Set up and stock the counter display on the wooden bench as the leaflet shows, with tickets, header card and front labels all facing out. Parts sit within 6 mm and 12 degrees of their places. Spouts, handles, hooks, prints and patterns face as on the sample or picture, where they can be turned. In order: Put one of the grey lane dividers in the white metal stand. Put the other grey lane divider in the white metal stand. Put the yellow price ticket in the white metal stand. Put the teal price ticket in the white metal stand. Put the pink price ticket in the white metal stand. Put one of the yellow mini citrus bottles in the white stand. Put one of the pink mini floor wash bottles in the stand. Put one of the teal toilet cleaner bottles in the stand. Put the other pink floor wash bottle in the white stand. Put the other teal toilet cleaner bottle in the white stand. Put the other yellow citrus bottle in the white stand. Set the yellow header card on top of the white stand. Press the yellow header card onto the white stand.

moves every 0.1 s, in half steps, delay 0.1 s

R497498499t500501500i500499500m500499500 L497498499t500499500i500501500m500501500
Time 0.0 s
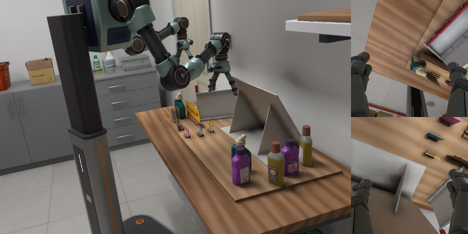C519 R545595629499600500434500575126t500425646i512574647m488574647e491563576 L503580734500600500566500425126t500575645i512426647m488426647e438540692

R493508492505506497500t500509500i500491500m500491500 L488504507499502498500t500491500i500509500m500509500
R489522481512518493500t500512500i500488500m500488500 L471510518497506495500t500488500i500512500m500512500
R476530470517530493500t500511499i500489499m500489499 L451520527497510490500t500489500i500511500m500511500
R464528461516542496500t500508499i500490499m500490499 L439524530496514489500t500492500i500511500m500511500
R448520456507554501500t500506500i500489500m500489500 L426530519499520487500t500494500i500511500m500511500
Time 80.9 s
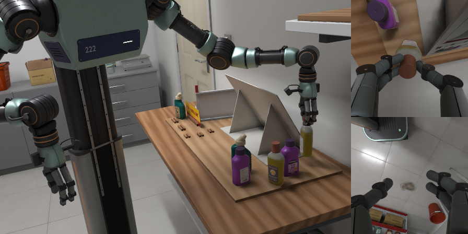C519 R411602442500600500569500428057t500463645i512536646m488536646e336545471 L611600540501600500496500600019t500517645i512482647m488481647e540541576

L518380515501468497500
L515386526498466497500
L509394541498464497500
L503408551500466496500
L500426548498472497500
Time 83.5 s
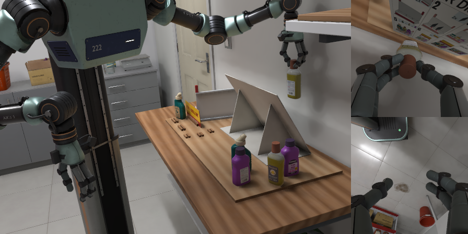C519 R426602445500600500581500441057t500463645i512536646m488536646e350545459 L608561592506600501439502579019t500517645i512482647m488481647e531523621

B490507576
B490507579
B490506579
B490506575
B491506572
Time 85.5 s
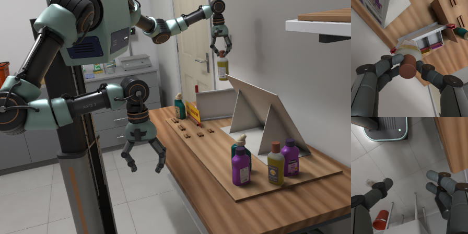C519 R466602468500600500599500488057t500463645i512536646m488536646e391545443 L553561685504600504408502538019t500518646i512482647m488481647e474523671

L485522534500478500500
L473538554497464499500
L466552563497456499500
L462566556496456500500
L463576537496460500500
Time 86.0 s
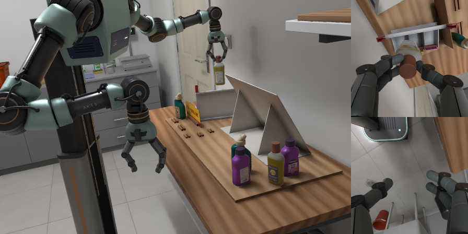C519 R466602468500600500599500488057t500463645i512536646m488536646e391545443 L546573698503600503400502508019t500518646i512483647m488481647e469522674

L467574514497470499500
L472570495498482501500
L480556486500492500500
L489542485499496498500
L494528485
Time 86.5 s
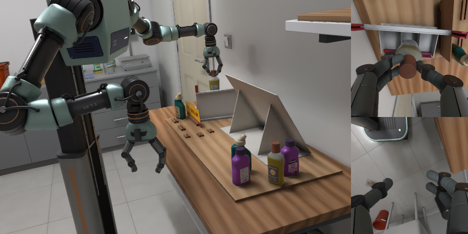C519 R466602468500600500599500488057t500463645i512536646m488536646e391545443 L541591699502600501400502492019t500518646i512483647m488481647e464526674

L497518486
L499508489
hold
hold
hold
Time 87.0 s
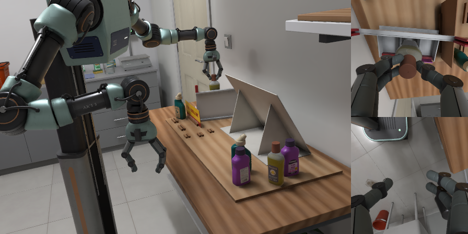C519 R466602468500600500599500488057t500463645i512536646m488536646e391545443 L541594697503600501400503492019t500518646i512483647m488481647e463528673

L497512495500498500500
L496532493
L498544492500496500500
L499544494
L501544493502498499500
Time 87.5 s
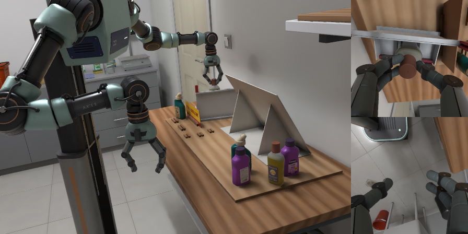C519 R466602468500600500599500488057t500463645i512536646m488536646e391545443 L541603696502600501401502490019t500518646i512483647m488481647e465533669

L499544494
L496536497
L496526497
L499516498
L497510499
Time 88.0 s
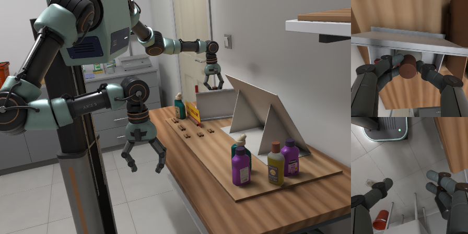C519 R466602468500600500599500488057t500463645i512536646m488536646e391545443 L541612695502600501401503489019t500518646i512483647m488481647e467537665

L497504499
hold
hold
hold
hold
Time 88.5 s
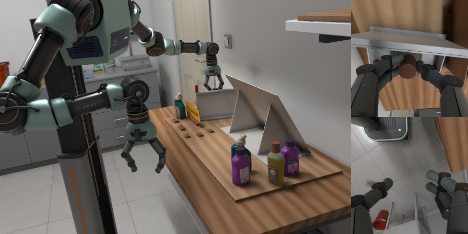C519 R466602468500600500599500488057t500463645i512536646m488536646e391545443 L541613695503600501401503489019t500518646i512483647m488481647e467538665

hold
hold
Lt500484494m500515494
hold
hold
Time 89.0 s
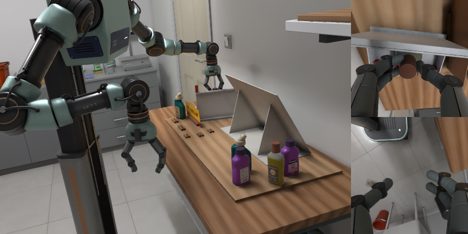C519 R466602468500600500599500488057t500463645i512536646m488536646e391545443 L541613695503600501401503489019t500518646i512483647m488481646e467538665

hold
hold
hold
Lt500491496i500508497m500508497
Lt500499500i500501500m500501500
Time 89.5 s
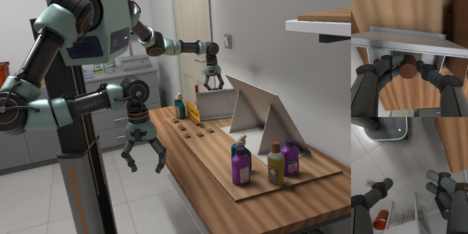C519 R466602468500600500599500488057t500463645i512536646m488536646e391545443 L541613695502600501401503489019t500518646i512483647m488481646e468538665

Lt500501500i500499500m500499500
L497498499t500502500i500497500m500497500
Lt500503500i500496500m500496500
Lt500508500i500493500m500493500
Lt500514500i500486500m500484500
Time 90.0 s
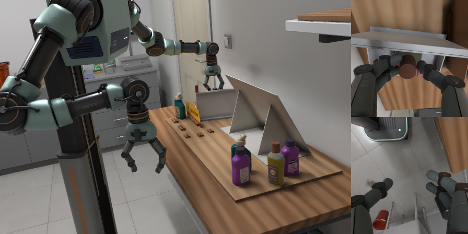C519 R466602468500600500599500488057t500463645i512536646m488536646e391545443 L541613695503600501401503489030t500523646i512478647m488476647e468538665

Lt500512499m500484499
Li500493499m500492499
Lm500501500
L497490499i500499500
L496472497
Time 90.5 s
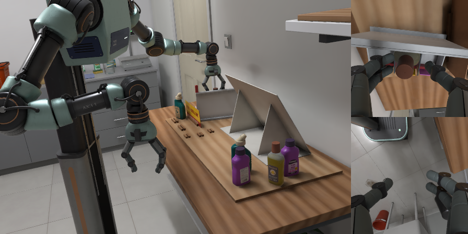C519 R466602468500600500599500488057t500463645i512536646m488536646e391545443 L541613695503600501401503489052t500535645i512467646m488465646e467537665

L496454497
L497444499
L503442494
L515444482499496498500
L531446464498494497500
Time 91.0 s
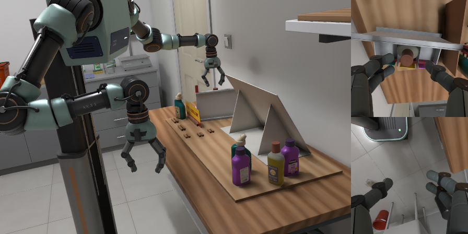C519 R466602468500600500599500488057t500463645i512536646m488536646e391545443 L542600694503600501401503488052t500535645i512466647m488466647e465532670

L548442447498492497500
L558444435496490497500
L561448429496490497500
L557460434498492501500
L550468442497496504500
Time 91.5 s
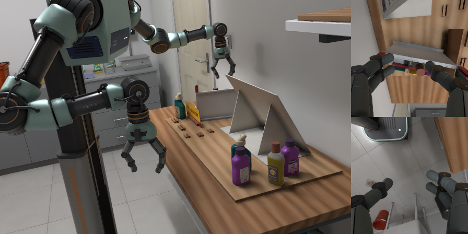C519 R466602468500600500599500488057t500463645i512536646m488536646e391545443 L557587678505600499402505480052t500535645i512466647m488466647e477535662

L536478454498498505500
L525484467500498504500
L513492479
L504496491
hold
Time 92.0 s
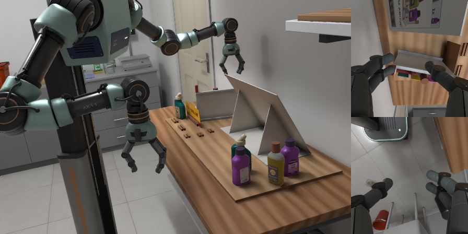C519 R466602468500600500599500488057t500463645i512536646m488536646e391545443 L563584670502600499402501479052t500535645i512466647m488466647e485536654

hold
B500500498
L497498499 B500500490
B500500477
B500500464
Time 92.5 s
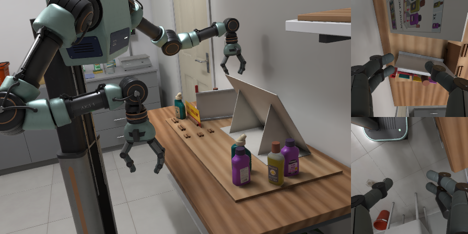C519 R464602466500600500599500485057t500463645i512536646m488536646e387545444 L567584666502600499402501482052t500535645i512466647m488466647e489536652

B500500453
B500500442
B500500436
B501499428
B501499424
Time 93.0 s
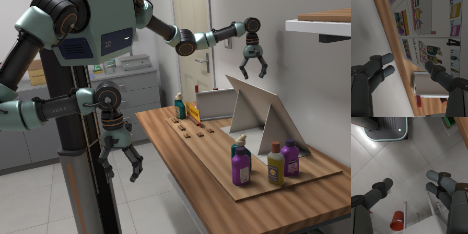C519 R445602458500600500593500464057t500463645i512536646m488536646e366545453 L589584631501600498400501504052t500535645i512466647m488466647e509536634

B500500422
B500500422
B500500424
B500500428
B500500435
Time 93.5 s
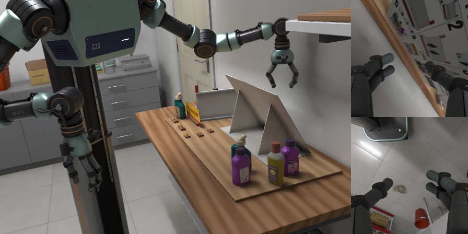C519 R419602454500600500580500440057t500463645i512536646m488536646e341545471 L605584580501600498405501531052t500535645i512466647m488466647e529536605

B501500443
B501499453
B500500466
B500500479
hold
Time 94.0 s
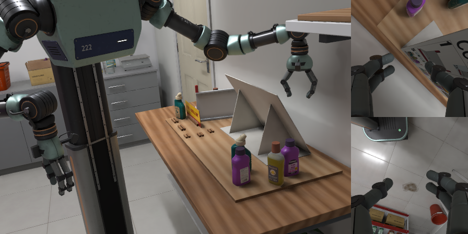C519 R404602454500600500570500428057t500463645i512536646m488536646e330545483 L607584550501600498411501545052t500535645i512466647m488466647e537536587

hold
L499498503
hold
hold
hold
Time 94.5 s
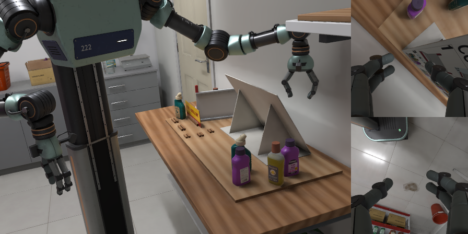C519 R404602455500600500570500428057t500463645i512536646m488536646e330545483 L608584550501600498411501546052t500535645i512466647m488466647e537536587

hold
hold
L497506483500492500500
L495516462501484502500
L486530439500474504500
L475540427500468504500
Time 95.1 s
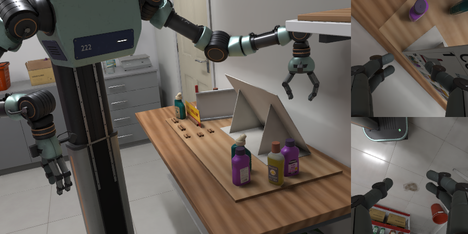C519 R404602455500600500570500428057t500463645i512536646m488536646e330545483 L607586545500600498408500538052t500535645i512466647m488466647e536538579

L460550429502468503500
L444556437503468501500
L440556451502468499500
L444550462503470496500
L458542473503476496500
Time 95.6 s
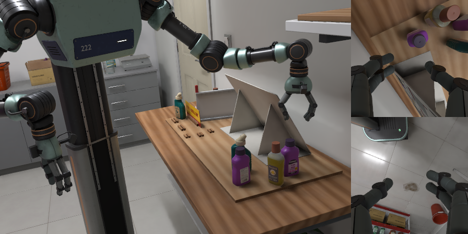C519 R404602454500600500570500428057t500463645i512536646m488536646e330545483 L595600528498600499400498509052t500535645i512466647m488466647e528547571

L469536481501484497500
L483530491499492498500
L495526498
L499514503
hold
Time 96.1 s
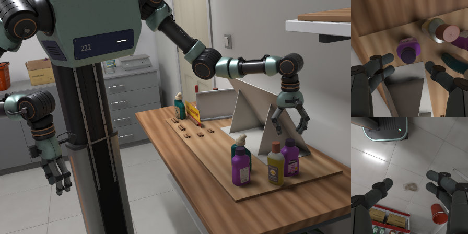C519 R404602454500600500570500428057t500463645i512536646m488536646e330545483 L590609524500600500400500499052t500535645i512466647m488466647e524550569

hold
L498496501
hold
hold
L500498500
hold
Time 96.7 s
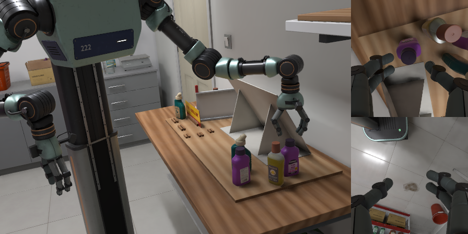C519 R404602454500600500570500428057t500463645i512536646m488536646e330545483 L590609524500600500400500499052t500535645i512466647m488466647e524550569

hold
hold
L499514503
L499530503
L498536501
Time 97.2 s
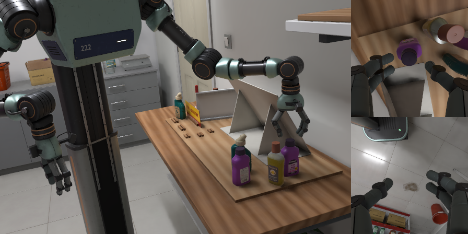C519 R404602454500600500570500428057t500463645i512536646m488536646e330545483 L590613524500600500400500500052t500535645i512466647m488466647e524550568

L500530500
L499524503
L499518503
L497510502
hold
